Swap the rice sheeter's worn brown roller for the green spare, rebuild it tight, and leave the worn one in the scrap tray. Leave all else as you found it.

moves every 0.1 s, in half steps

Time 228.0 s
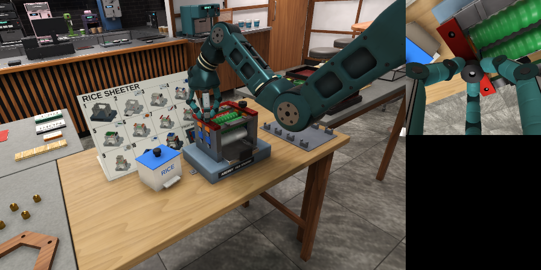C529 R499581425500600499589500455022t500480651i516509651m484509651e551556374

R499496501501538499500i472483479m528482479
R499496501501526499500i472483479m528482479
Rt500525486i472483480m527482480
Ri472483480m527482480
Ri472483480m527482480
R500500500500500500500i472483480m527482480
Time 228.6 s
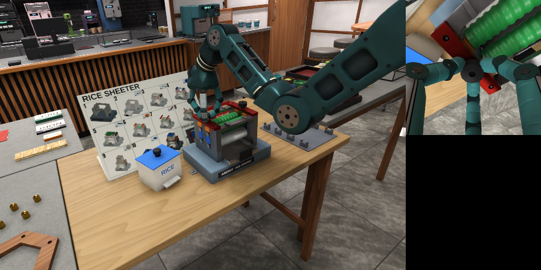C529 R499581425500600500582500443022t500480651i516509651m484509651e550557372

Ri472482480m527482480
Ri472482479m527482480
Ri473482480m526482480
R500500500500500500500i473482480m526481480
Ri473482480m526481480
Ri473482480m526481480
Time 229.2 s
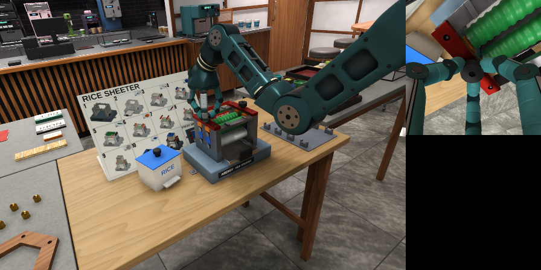C529 R499581424500600500584500445022t500480651i516509651m484509651e551557372

Ri473482480m526481480
Rt500524487i474483481m525482481
Rt500512495i487491493m513491493
Rt500499500i499500500m501500500
Ri501500500m499500500
Rt500499500i501501500m499501500
Rt500499499i501501499m499501499
Rt500497499i502501499m498501499
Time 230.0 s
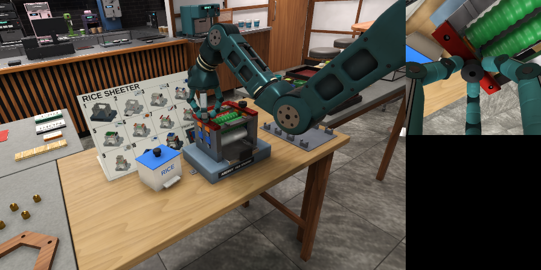C529 R499581425500600500583500444028t500477651i518511651m481511651e551557372

Rt500491500i509505500m491505500
Rt500492501i510506501m490506501
Ri507504501m493504501
Rm497502501
R500488500500504500500
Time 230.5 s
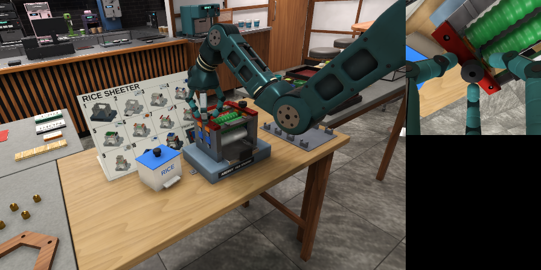C529 R499581424500600500583500444047t500468652i527516652m472516652e551557372

R500466503500506500500
R503446506500496500500
R512436508500482500500
R527432515499474499500
R543428527499468499500
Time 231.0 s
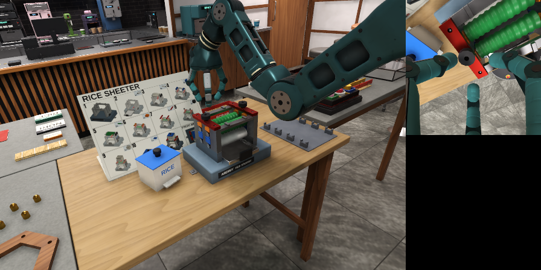C529 R503565427500600500589500454047t500468652i527516652m472516652e549552378

R560438538500466500500
R571458545500466500500
R573486548500466500500
R575510549499466499500
R572536546499466499500
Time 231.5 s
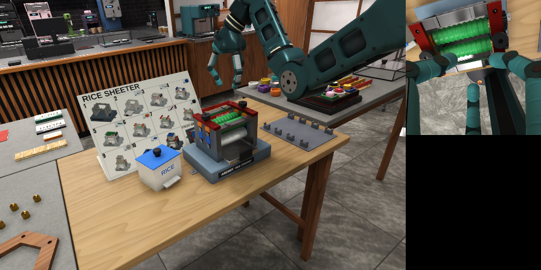C529 R521560439501600500599499485047t500468652i527516652m472516652e558546391

R565558542500466500500
R548568531500468500500
R529566519500474500500
R513556510500482500500
R506542503
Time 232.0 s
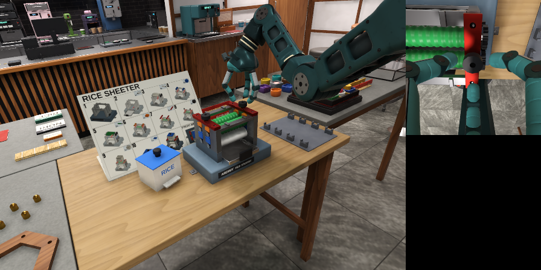C529 R531576446500600499600500508047t500468652i527516652m472516652e566548392

R500528500
R500524500
R500518500
hold
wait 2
Rt500505500i496497500m505497500
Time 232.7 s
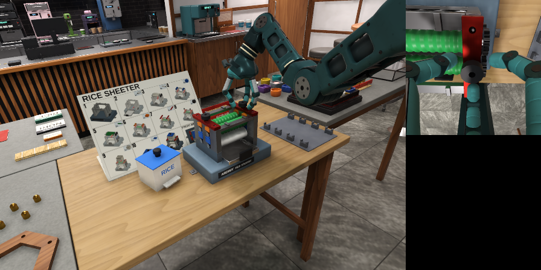C529 R531581446500600499600500508047t500468652i527516652m472516652e567550390

R500498497t500511500i491495500m510494500
Rt500511500i490494500m510494500
Rt500501500i499499500m502499500
Rt500507497i491495496m510494496
Rt500516492i481489489m519489488
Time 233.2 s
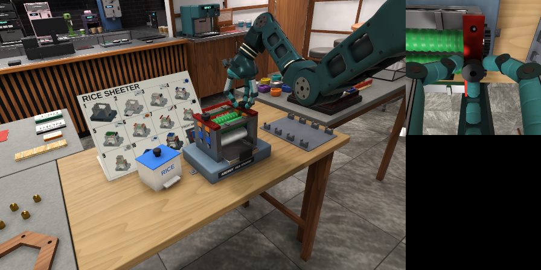C529 R531580445500600499600500508028t500477652i519511652m481511652e567550390

Rt500526487i471483481m529483480
Ri472484481
hold
R500496500t500524487i470483479m529483480
R500496500500510500500
R500496500500524500500
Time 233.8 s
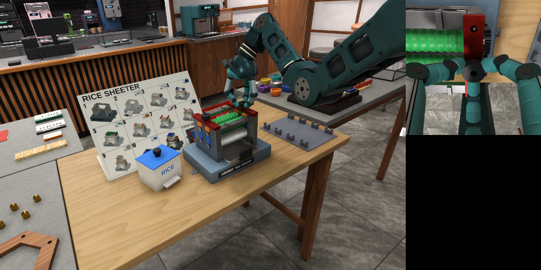C529 R530581445500600499600500505022t500480651i517510651m484509651e567551390

R500496500501534501500
R500496500501538501500
R500496500500540500500
R501496499500540500500
R500498497500540500500
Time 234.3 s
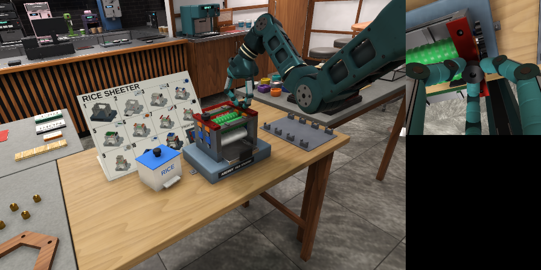C529 R531580446500600499596500474022t500481651i516509650m483510652e567554386

R500498497500542500500i472484480m531483478
R500498494500542500500
R500498494500542500500
R500498494500542500500
R500498494500542500500
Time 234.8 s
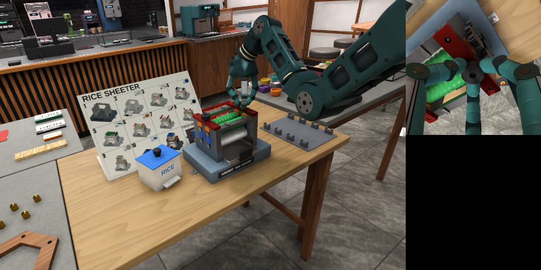C529 R531581446499600499584500445022t500481651i516509650m482510652e566556383

R498498496503542500500
R496498499503542500500t500525486i472485480m531483477
R496498502500532500500
R497498503500518500500i472485480m529484478
hold
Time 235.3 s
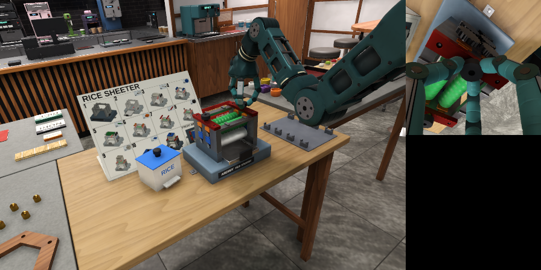C529 R531580445499600500564501423022t500479652i515509650m484509651e565558380

hold
Rt500524489i475486485m528484480
Rt500513495i484492492m517490490
Rt500486505i512507506m489506505
Rt500454505i533519507m463521507
Rt500446502i556532501m453527504
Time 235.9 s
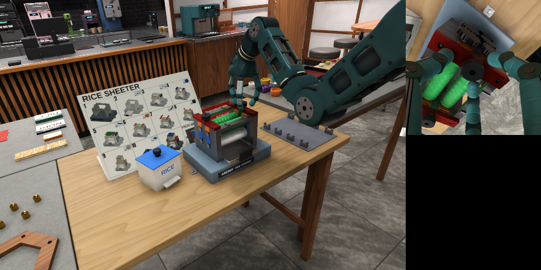C529 R531580445499600501562501422071t500450659i535520658m464521658e565558380

Rt500462498m455526497
Rt500478495i528516494m472516494
Rt500488496
hold
Rt500495498
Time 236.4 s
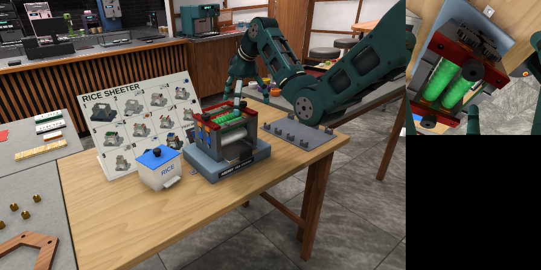C529 R530580445499600501562501421148t500416653i572542653m428542653e564558380

Rm499501499
R497496500500498500500t500507500i498499500m502499499
R487478493500490500500t500507501i496498500m504498500
R470460485500484500500t500506500i496498500m504498500
R444456475500478500500t500501500i499500500m501500500
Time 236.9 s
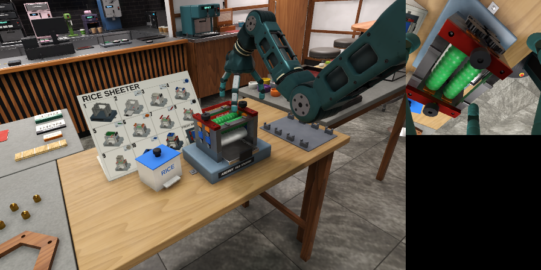C529 R526575443499600500568501427141t500422653i568539653m432539653e563556382

R421460464499476499500t500507502i490494503m511494503
R408472454499476499500t500500499i499499500m501499500
R404484453500476500500t500506501i490494502m510494502
R402496452500476500500t500516502i478487502m522488502
R404504453500476500500t500503500i497498500m503498500
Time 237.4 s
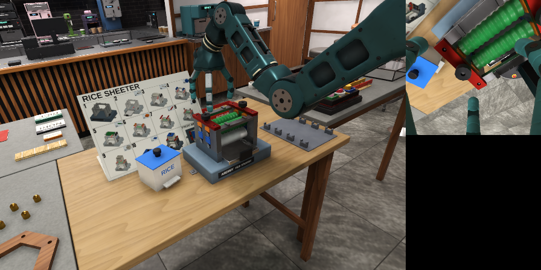C529 R501570431500600500583500444107t500434655i552530656m448530656e550551380

R405514454499476501500t500493498i510506497m490506497
R404520456500476503500
R405528457501474501500
R408538457500474500500
R413548459500476500500t500499500
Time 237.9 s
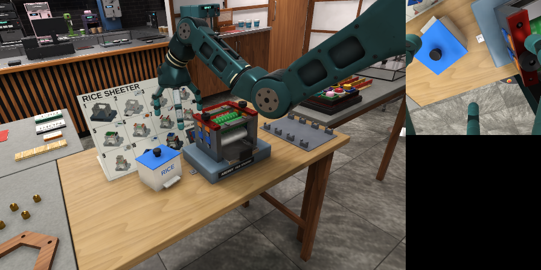C529 R476577419501600500594499465137t500423652i566538653m434538653e539548374

R417554463500478503500
R424564467500480503500
R436570475500484503500
R459564483501490501500
R477550492501496501500
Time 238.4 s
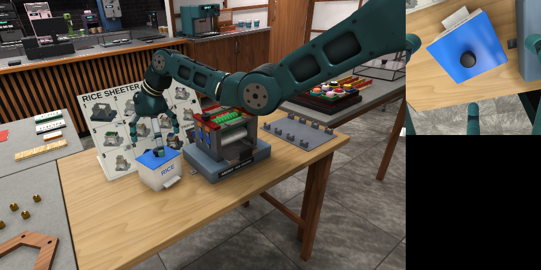C529 R460594412500600500598500479138t500422652i566538652m434538653e531543370

R491528497
hold
R501500501
hold
hold
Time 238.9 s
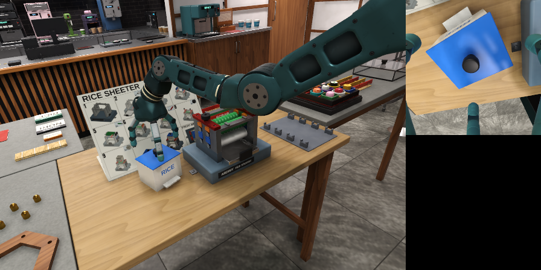C529 R459596412500600500598500479138t500422652i566538652m434538653e531543370

R500504500
R500520500
R500538500
R501548501
R500550503
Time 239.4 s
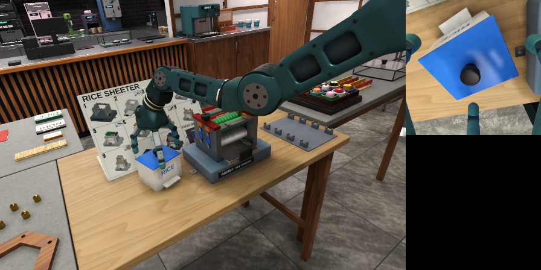C529 R460603412500600500598500479138t500422652i566538652m434538653e531543370

R499548501
R499540501500500500500
R500524500
R500508500
hold
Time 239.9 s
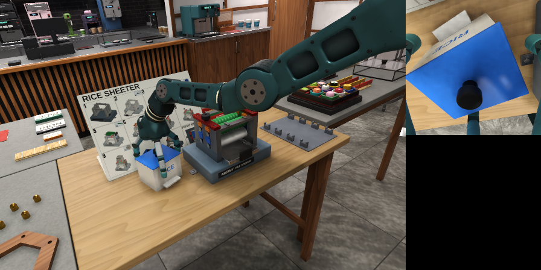C529 R459611412500600500598500479138t500422652i566538652m434538653e530541371

hold
Rt500504500i498499500m502499500
Rt500510500i493496500m507496500
Rt500512500i490494500m510494500
R499500499t500509500i490494500m510494500
Rt500506500i490494500m510494500
Rt500504500i490494500m510494500
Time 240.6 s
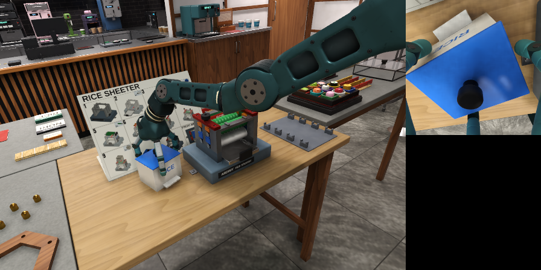C529 R459611412500600500598500479110t500436652i554531653m446531653e530541371

Rt500505500i496498500m504498500
Rt500507500i496498500m499500500
Rt500499500i496497500m505497500
Rt500505501i487492499m515491499
Rt500512500i479488497m524486497
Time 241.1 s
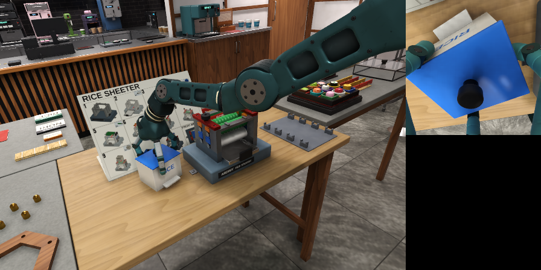C529 R459611412500600500598500479100t500438653i548528652m450529652e530541371

Rt500516500i479488497m523486497
hold
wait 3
R500496500
R500484500
R500468500
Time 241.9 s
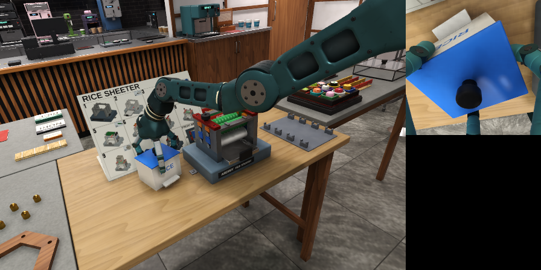C529 R459610412500600500598500479097t500439653i546527652m451528652e530542371

R501446501500502500500m522486497
R504424501500506500500m522486497
R511406505500508500500m522485497
R519400507500510500500m521485497
R529396511500512500500m521485497
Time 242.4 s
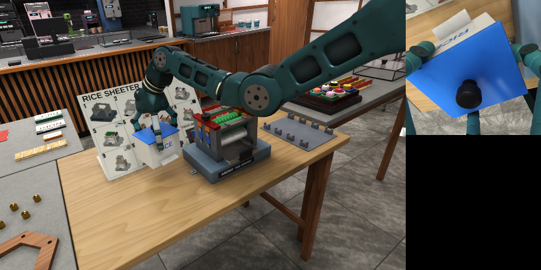C529 R462588413500600500596501472097t500439653i546527652m451528652e531544370

R536398512499514499500m521485497
R546402516499514499500m521485497
R554408521500514500500m521485497
R564418525500514500500i481488497m521485497
R574426529499514499500i481488497m521484497
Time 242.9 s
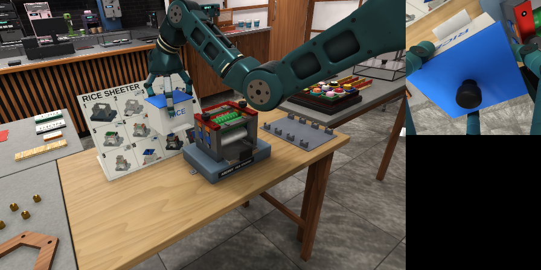C529 R476564418499600500592501460097t500439653i546527652m451528652e534543375

R583440532499510499500i481488497m521484497
R590454536499506499500i481488497m521484497
R596472541i481488497m521484497
R597484543i481488497m521484497
R597494545i481488497m520484497
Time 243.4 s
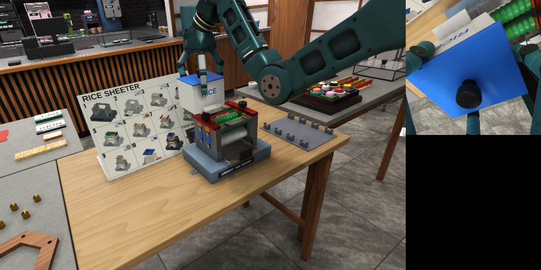C529 R501555429500600500590500456097t500439653i546527652m451528652e544544383

R593498544i481488497m520483497
R579502536500502500500i481488497m520483497
R560506527500504500500i481488497m520483497
R533518515i481488497m520483497
R511530505i481488497m520483497
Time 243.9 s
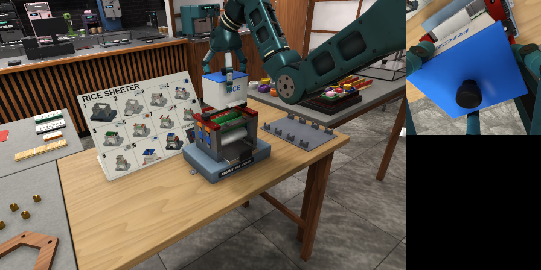C529 R516558436499600500589500455097t500439653i546527652m451528652e555547388

R500536500i481488497m520483497
R499536499i481488497m520482497
R499534499i481488497m520482497
R501530499i481488497m520482497
R500516500i482488497m520482497
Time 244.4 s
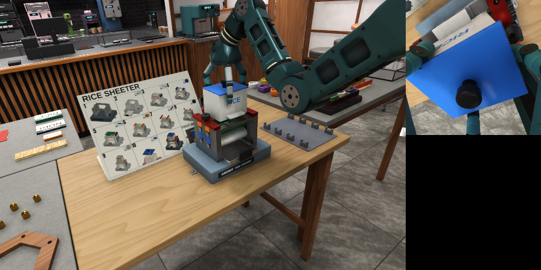C529 R516568436500600500589500455097t500439653i546527652m451528652e557552384

Ri482488497m520482497
Ri482488497m519482497
Ri482488497m519482497
Rt499515500i482488498m519482497
R501498499t499515500i482488498m519482497
R500500497t499515500i482488498m519481497
R498502496500498500500t499515500i482488497m519481497
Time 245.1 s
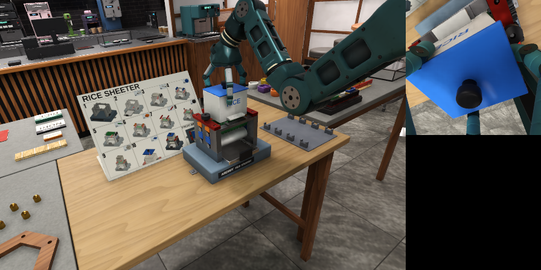C529 R516568436500600500589500455097t500439653i546527653m451528652e557552384

R498504496t499515500i482488497m519481497
R498508496t499515500i483488497m519481497
R499510499t499515500i483488497m519481497
R500512500t499515500i483488497m519481497
R501510499i483488497m519481496
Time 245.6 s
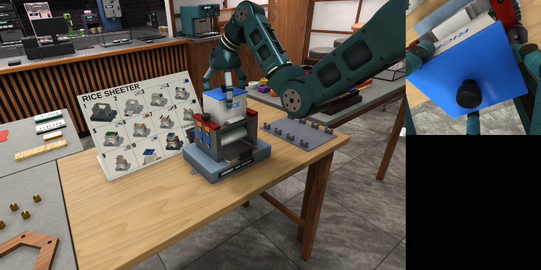C529 R516571436500600500590500456097t500439653i546527653m451528652e557553382

R501506499i483488497m519481496
R500500500i483488497m519481496
Ri483488497m519481496
Ri483488497m519481496
Rt500508500i492494499m510490499
Rt500499500i500500501m500500501
Ri501500500m499500500
R500496500t500499500i501501500m499501500
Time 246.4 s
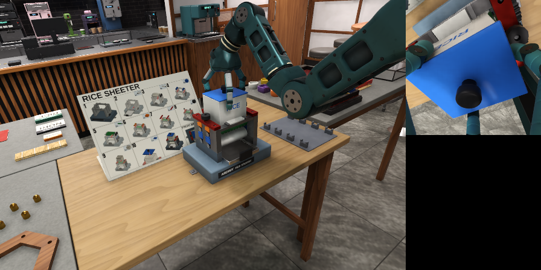C529 R516571436500600500590500455101t500437653i547527653m450529653e558554382

R501490499t500498500i502501500m499501500
R501478499t500497500i502501500m498501500
R501462499t500492500i510506500m493504500
R503448497t500489500i514508500m489507500
R507442490506500503500t500486500i517510500m486508500
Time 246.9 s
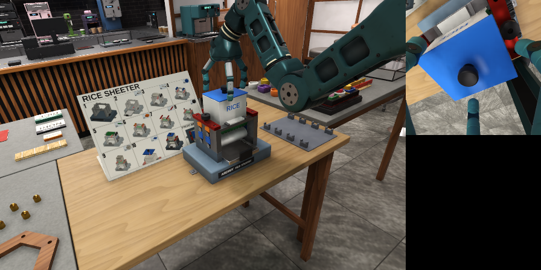C529 R516562435499600500590501455124t500427653i559534653m440534653e556551385

R514440477514500508500t500491500i512507499
R522438465520500514500t500497500
R526438458523500516500i502501499
R524444460523500514500
R520456470517500511500
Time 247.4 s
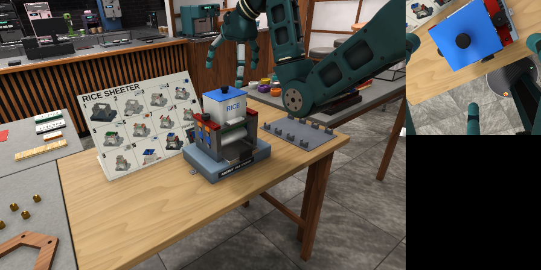C529 R521548427488598518588519457140t500421653i568539652m433539653e558553383

R512474481510500507500
R504490493
hold
hold
hold
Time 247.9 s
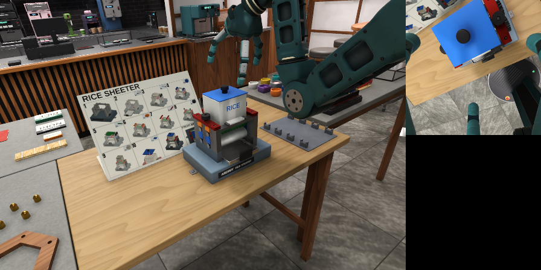C529 R523544425485596523588524458140t500421653i568539652m433539653e559554383

hold
hold
hold
hold
hold
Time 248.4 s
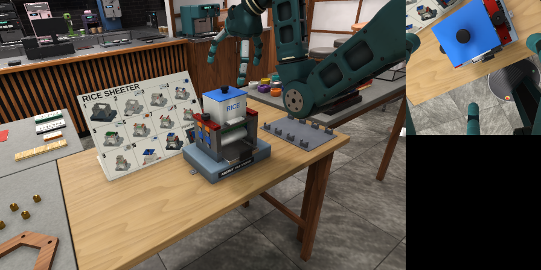C529 R523544425485596523588523458140t500421653i568539652m433539653e559554383

hold
hold
hold
hold
hold
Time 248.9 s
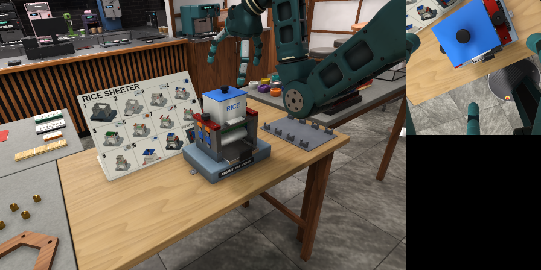C529 R523544425485596523588523458140t500421653i568539652m433539653e559554383

done
